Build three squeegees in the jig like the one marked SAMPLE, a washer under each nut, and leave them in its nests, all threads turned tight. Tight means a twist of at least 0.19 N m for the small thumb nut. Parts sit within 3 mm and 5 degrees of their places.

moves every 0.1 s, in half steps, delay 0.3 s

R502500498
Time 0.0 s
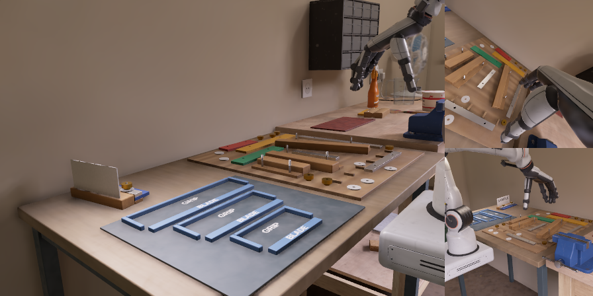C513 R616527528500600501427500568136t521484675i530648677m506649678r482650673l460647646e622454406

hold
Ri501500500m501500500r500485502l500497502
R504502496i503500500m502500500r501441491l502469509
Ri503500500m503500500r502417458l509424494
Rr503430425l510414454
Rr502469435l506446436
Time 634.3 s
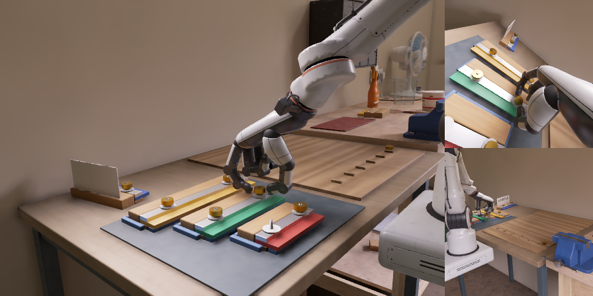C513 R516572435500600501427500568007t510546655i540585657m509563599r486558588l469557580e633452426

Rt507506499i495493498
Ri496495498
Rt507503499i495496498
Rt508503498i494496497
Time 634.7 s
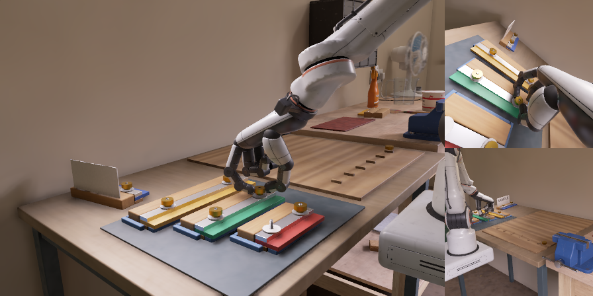C513 R516572435500600501427500568000t510553654i539579656m509563599r486558588l469557580e633452426

Rt510503498i494496497
Rt510503497i493496496
Rt511504497i494495497
Rt510506497i494495497
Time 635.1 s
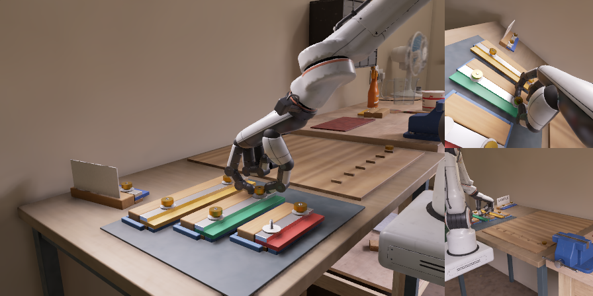C513 R516572435500600501427500568002t514549655i534583657m509563599r486558588l469557580e633452426

Rt509507497
Rt505500500i498501500
Rt503497500i499503500
Rt502496500i499505500
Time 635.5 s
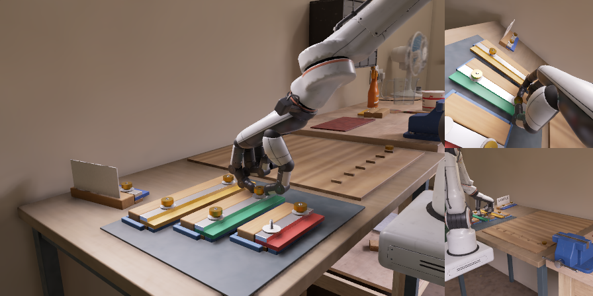C513 R516572435500600501427500568007t523546655i526585657m509563599r486558588l469557580e634452426

Rt498496499i501503499
Rt491499499i507501499
Rt485503500i513496500
Rt484507500i514493500
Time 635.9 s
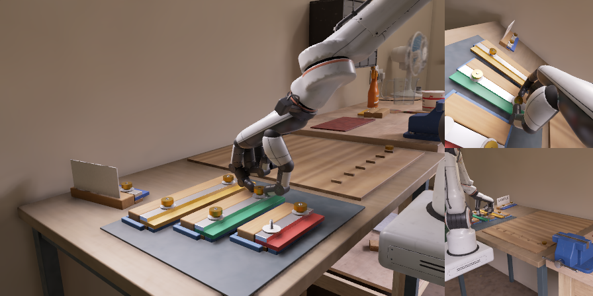C513 R516572435500600501427500568013t525542655i525590656m509563599r486558588l469557580e633452426

Rt490508500i508493500
Rt498508499i501493499
Rt505509499i496492498
Rt507508498i495492497
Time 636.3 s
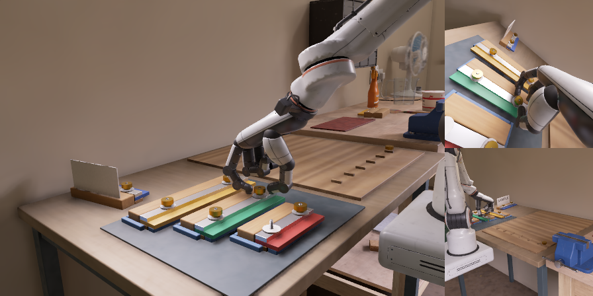C513 R516572435500600501427500568004t508548654i541584656m509563599r486558588l469557580e633452426

Rt507505499i496494498
Rt507504499i496495498
Rt508503498i495496497
Rt509502498i493496497
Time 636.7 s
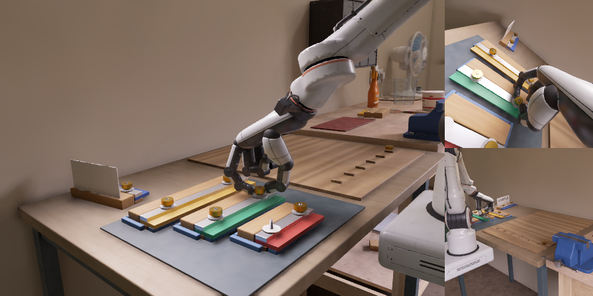C513 R516572435500600501427500568000t510553654i539580656m509563599r486558588l469557580e633452426

Rt511503497i493496496
Rt511504497i493496496
Rt511505497i494495497
Rt510507497
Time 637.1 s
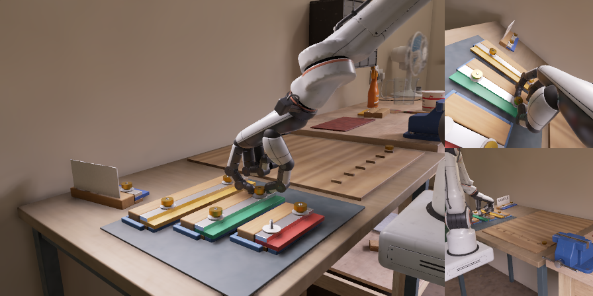C513 R516572435500600501427500568004t515548655i533583657m509563599r486558588l469557580e634452426

Rt508507497i498493497
Rt504499500i499501500
Rt503496500i499505500
Rt501496500
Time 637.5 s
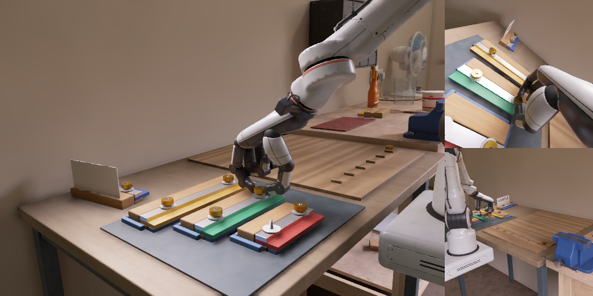C513 R516572435500600501427500568007t523546655i526585657m509563599r486558588l469557580e634452426

Rt495498499i505502499
Rt487502500i511498500
Rt484506500i515494500
Rt487508500i510493500
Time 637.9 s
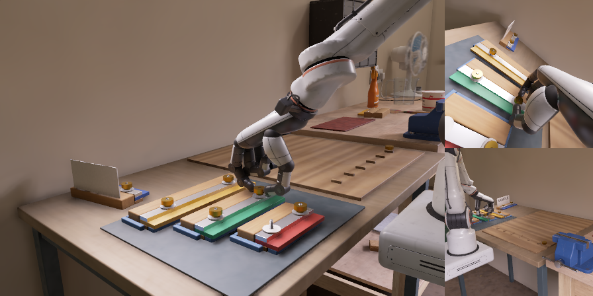C513 R516572435500600501427500568013t524542654i526590656m509563599r486558588l469557580e633452426

Rt495507499i504493499
Rt503508499i498492498
Rt506508498i495491497
Rt507506499i495493498
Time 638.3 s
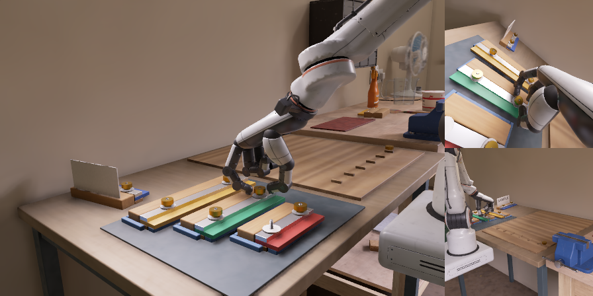C513 R516572435500600501427500568002t507550654i541583656m509563599r486558588l469557580e633452426

Rt507505499
Rt508504498i495495497
Rt509503497i494496496
Rt510503497i492496496
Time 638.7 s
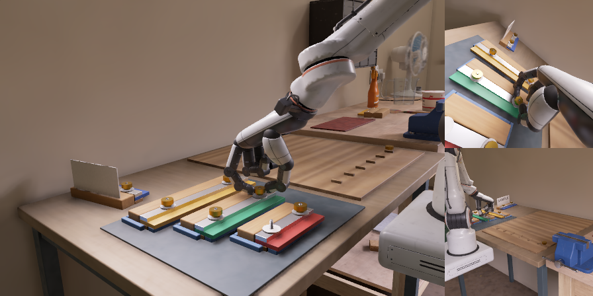C513 R516572435500600501427500568000t510552655i539581657m509563599r486558588l469557580e633452426

Rt511504497i492495496
Rt510505497i493495496
Rt509506497i495494497
Rt508507497
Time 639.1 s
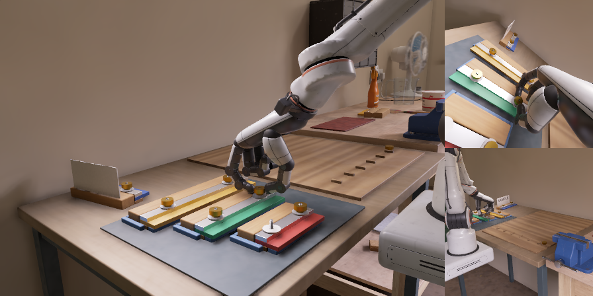C513 R516572435500600501427500568005t517547655i531585657m509563599r486558588l469557580e633452426

Rt504499500i499500500
Rt502496500i499503500
Rt501495500i499505500
Rt497497500i502503500
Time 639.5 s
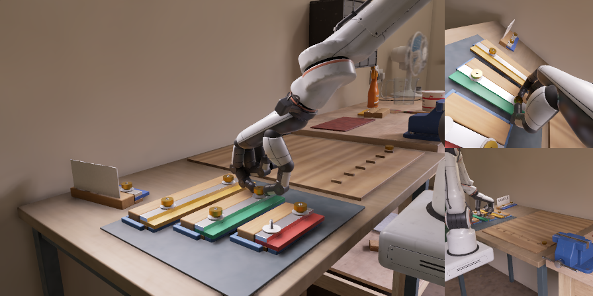C513 R516572435500600501427500568007t525546655i525586657m509563599r486558588l469557580e634452426

Rt490500500i509500500
Rt484505500i514495500
Rt485507500i513493500
Rt492508499i507493499
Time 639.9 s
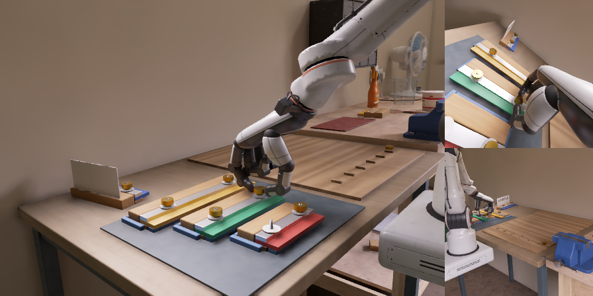C513 R516572435500600501427500568014t522542655i528590657m509563599r486558588l469557580e633452426

Rt500508499i500493498
Rt505509498i495492497
Rt507508498i495492497
Rt507504499i496495498
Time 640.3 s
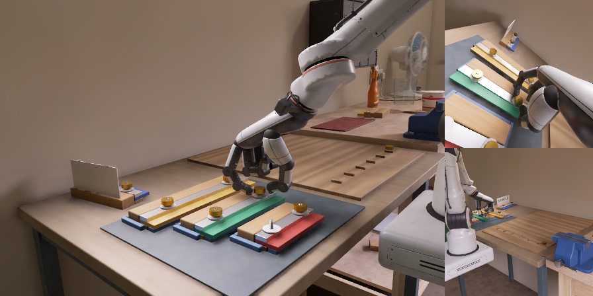C513 R516572435500600501427500568000t508551654i541581656m509563599r486558588l469557580e633452426

Rt507503499i496495498
Rt508502498i494496497
Rt509503498i493496497
Rt510503497i493496496
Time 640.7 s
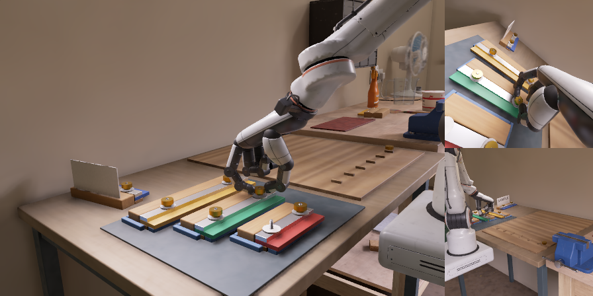C513 R516572435500600501427500568000t511552654i538580656m509563599r486558588l469557580e633452426

Rt511504497i494496496
Rt510505497i494495497
Rt509507497
Rt507507497
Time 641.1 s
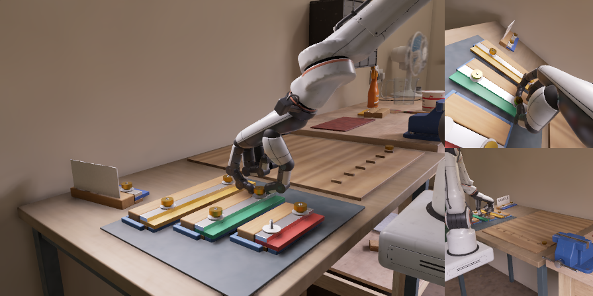C513 R516572435500600501427500568005t518547654i530584656m509563599r486558588l469557580e633452426

Rt503498500i499502500
Rt502496500i499505500
Rt500496500i500505500
Rt493498500i506502500
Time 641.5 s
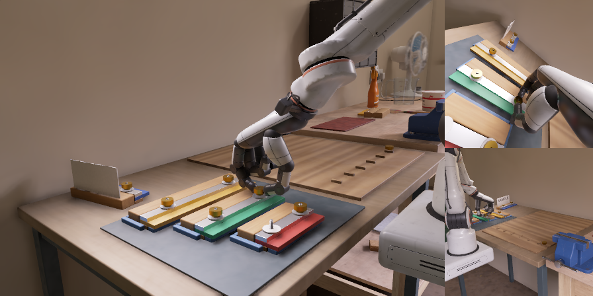C513 R516572435500600501427500568008t524545655i525586657m509563599r486558588l469557580e634452426

Rt486502500i512497500
Rt484507500i515493500
Rt489508499i510493499
Rt497508499i503493498
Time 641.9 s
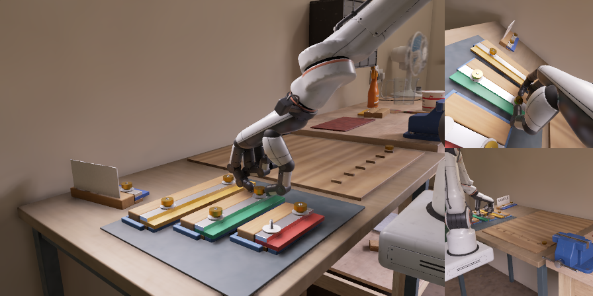C513 R516572435500600501427500568013t518542655i532589657m509563599r486558588l469557580e633452426

Rt504508499i497492498
Rt506508499i494491498
Rt506505499i495494498
Rt506504499
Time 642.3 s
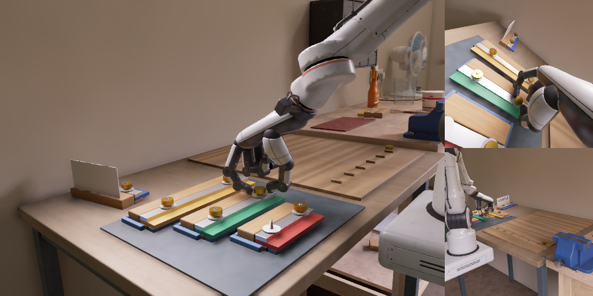C513 R516572435500600501427500568000t509552654i540580655m509563599r486558588l469557580e633452426

Rt508503498i495496497
Rt509503498i494497497
Rt511503497i493497496
Rt511504497i493496496
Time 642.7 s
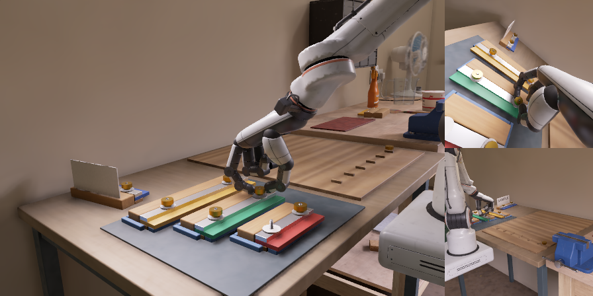C513 R516572435500600501427500568000t511551655i537581657m509563599r486558588l469557580e633452426

Rt511505497i494495497
Rt510506497i495494497
Rt509507497
Rt504499500i498501500
